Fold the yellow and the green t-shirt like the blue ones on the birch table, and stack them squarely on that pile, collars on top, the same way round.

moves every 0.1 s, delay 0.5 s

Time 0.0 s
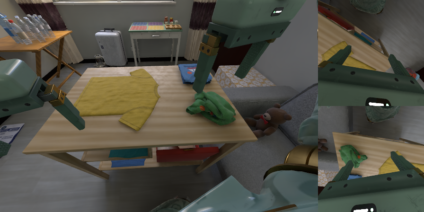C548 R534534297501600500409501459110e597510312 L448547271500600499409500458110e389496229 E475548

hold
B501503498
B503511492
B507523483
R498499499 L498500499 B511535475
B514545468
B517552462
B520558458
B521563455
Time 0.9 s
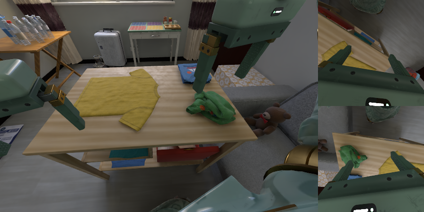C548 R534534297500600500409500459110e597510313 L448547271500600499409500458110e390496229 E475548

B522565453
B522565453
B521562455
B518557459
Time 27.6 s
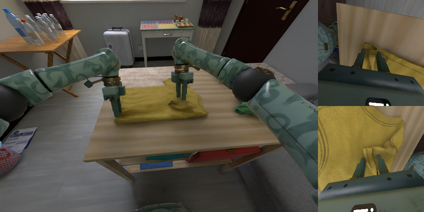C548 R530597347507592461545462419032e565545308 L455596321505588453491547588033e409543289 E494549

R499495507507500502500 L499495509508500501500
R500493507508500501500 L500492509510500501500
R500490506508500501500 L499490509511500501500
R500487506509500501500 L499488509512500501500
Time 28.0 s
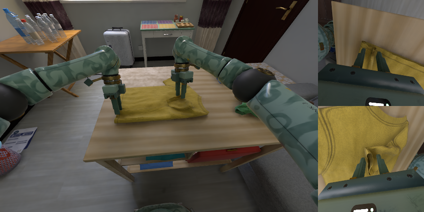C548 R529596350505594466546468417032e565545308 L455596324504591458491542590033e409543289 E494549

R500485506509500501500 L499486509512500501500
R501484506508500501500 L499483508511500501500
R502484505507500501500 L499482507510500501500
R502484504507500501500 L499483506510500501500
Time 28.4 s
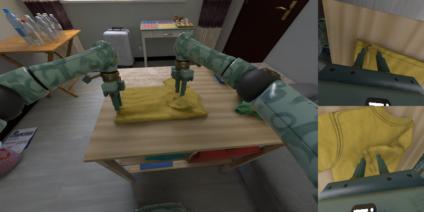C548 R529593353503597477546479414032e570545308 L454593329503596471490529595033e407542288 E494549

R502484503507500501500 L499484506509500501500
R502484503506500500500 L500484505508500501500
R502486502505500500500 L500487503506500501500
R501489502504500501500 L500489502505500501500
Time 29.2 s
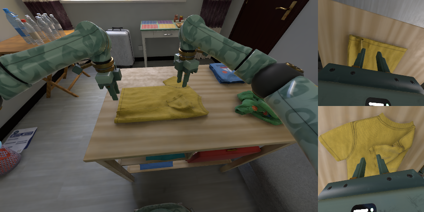C548 R530581358501600498547498412032e577540307 L454581335500600499490501599033e402536286 E494549

hold
hold
B502499500
B505499500
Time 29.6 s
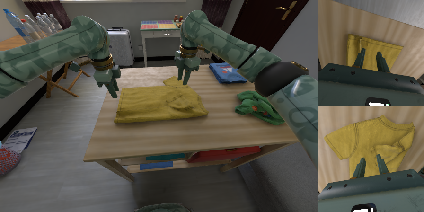C548 R530579358500600500547500412032e578540307 L454579335500600502490498599033e402535285 E494549

B507498500
B509498500
B512497500
B514497500
B515496500
B516496500
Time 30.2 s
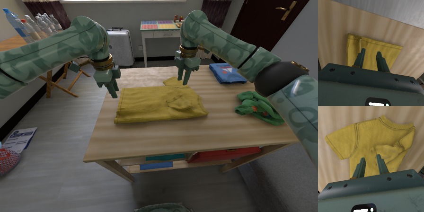C548 R530579358500600500547500412032e578540307 L454579335500600502490498599033e402535285 E494549

B517495500
B517495500
B517495500
B517496499
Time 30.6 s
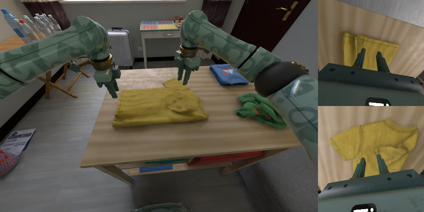C548 R530579358500600500547500412032e578540307 L454579335500600502490498599033e402535285 E494549

B517496499
B516496500
B515496500
B513497500
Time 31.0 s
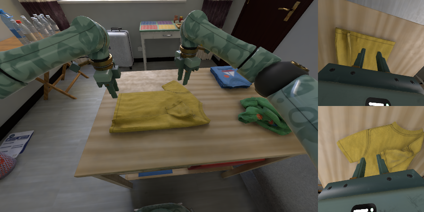C548 R530579358500600499547500412032e578540307 L454579335500600502490498599033e402535285 E494549

B511497500
B509498500
B506498500
B504499500
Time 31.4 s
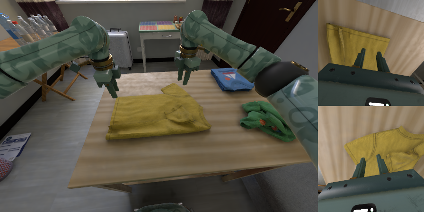C548 R530579358500600499547500412032e578540307 L454579335500600502490498599033e402535285 E494549

hold
hold
hold
hold
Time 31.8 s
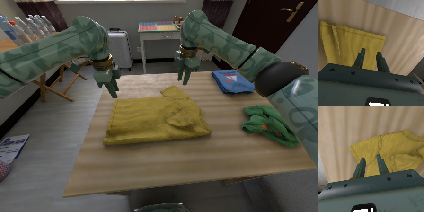C548 R530579358500600499547500412032e578540307 L454579335500600502490498599033e402535285 E494549

hold
R499502501500499500504 L499502500500500500503
R497506503 L498506502
R495509505500498500500 L496510503
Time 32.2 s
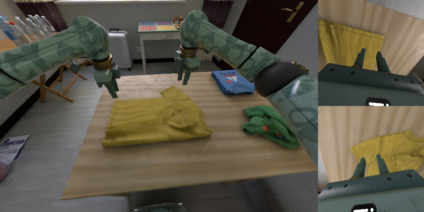C548 R530579358500600499547500412032e578540307 L454579335500600502490498599033e402535285 E494549

R494512506500497500500 L496512504
R493514508500496500500 L495514504499500500500
R492516509501496500500 L494516505
R490517510501495500500 L494518506
R491517510501495500500 L493518506
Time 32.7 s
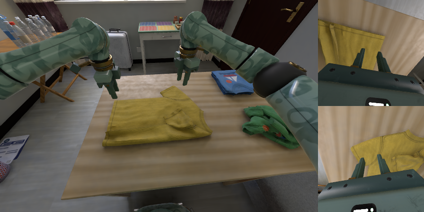C548 R530581359500600499548500412036e576541307 L453581336500600502490498599036e402537285 E494549

R491517510501496500500 L494517506500500500500
R492517510500496500500 L494516506
R492514509500496500500 L495515505
R493512507501496500500 L495513504500500500500
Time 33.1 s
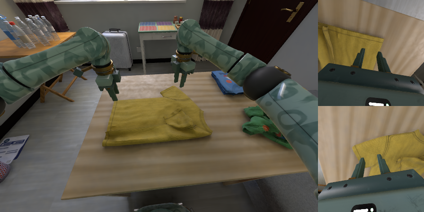C548 R527587363500600499553500415036e570545308 L451587338500600501490499599036e402542285 E494549

R494510505 L496510503
R496507504501498500500 L497507502500500500500
R498503502 L499504501
hold
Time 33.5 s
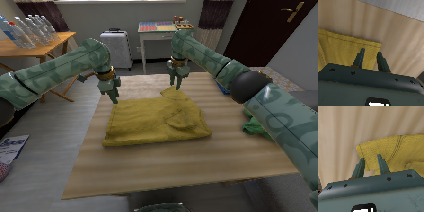C548 R523595367500600499558499419036e561548308 L448594340500600501490499599036e402546285 E494549

R500500500
hold
hold
R500501499 L500501499
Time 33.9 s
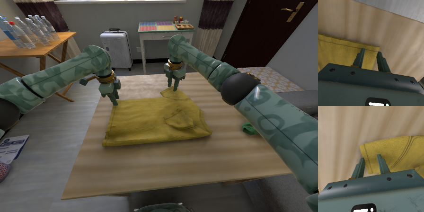C548 R521599369500600500561500421036e558548308 L447598342500600500490500599036e403548285 E494549

R501503499 L500503499
R502505499 L500506499
R502506499 L500507500
R502505499 L500506499
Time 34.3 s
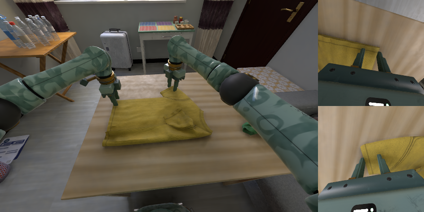C548 R521599370500600500561500421036e557548307 L447599342500600500490500599036e403549285 E494549

R502504499 L500504499
L500503499
hold
hold
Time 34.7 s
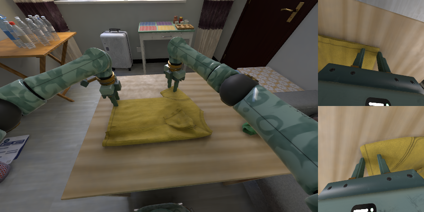C548 R521600370500600500561500421036e557549307 L447600342500600500490500599036e403549285 E494549

hold
R501502500
R501502500500500500497 L500503499500500500497
hold
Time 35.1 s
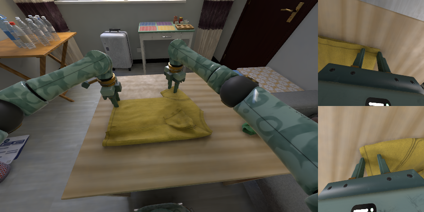C548 R522602370500600500562500421036e558550307 L447602342500600500490500599035e403550285 E494549

R501502500499500500497 L500503500500500500497
L500503500
R500502500500501500497 L500503500500500500497
hold
R500502499500500500497 L500503500500500500497
hold
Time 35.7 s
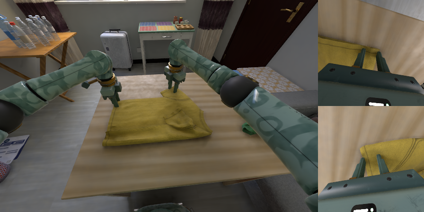C548 R522602370500600500562500421032e558550308 L447602342500600500490500599031e403550285 E494549

R501502500500500500497 L500503500501500500497
hold
R500502500499500500497 L500503500500500500497
hold
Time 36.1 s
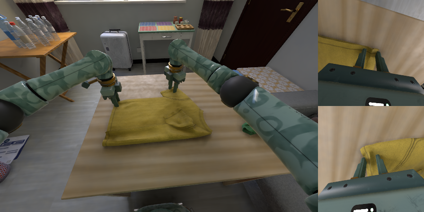C548 R522602370500600500561501421026e558550308 L447602342500600500490500599026e403550285 E494549

R500502500500500499497 L500503500500500500497
hold
R501502500500500500497 L500503500500500500497
hold
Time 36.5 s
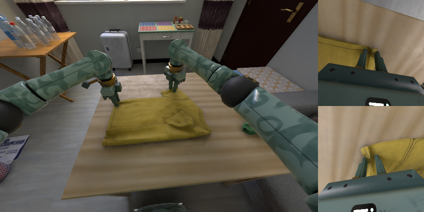C548 R522602370500600501561501421021e559550308 L447602342500600500490500599021e403550285 E494549

R500502500500501500497 L499503500500500500497
hold
R500502500500500500497 L500503500501500500497
hold
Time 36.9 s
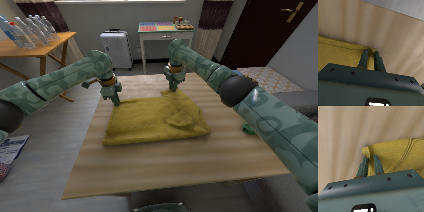C548 R522602370500600500562500421016e558550308 L447602342500600500490500599016e403550285 E494549

R501502499499500500497 L500503500500500501497
hold
R500502500500500500497 L499503500500500500497
R500502500
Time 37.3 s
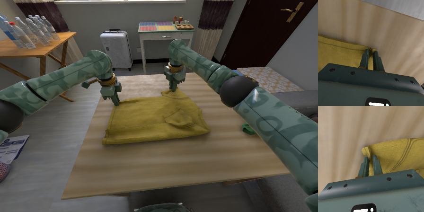C548 R522602370500600501561500421011e558550308 L447602342500600500490500599011e403550285 E494549

hold
hold
hold
R500502500500500500507 L500503500500500500507
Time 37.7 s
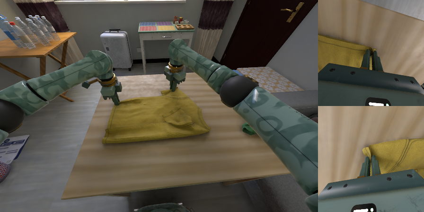C548 R522602370500600500561500421004e558550308 L447602342500600500490500600005e403550285 E494549

hold
hold
hold
hold
hold
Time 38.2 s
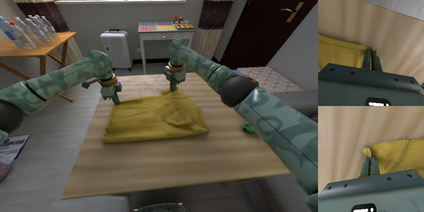C548 R522602370500600500562501421004e558550308 L447602342500600500490500599005e403550285 E494549

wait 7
R501498498499502500504 L499501500500500500504
R501494497499504500500 L499499500501500500500
R501489495500505500500 L499497499502500501500
R501485493500505500500 L500495498502500501500
R502483491500506500500 L500493498502500500500
R502482491500507500500 L499492498503500500500
R502481489500508499500 L499491497504500500500
R502480486499508499500 L500491496503500500500
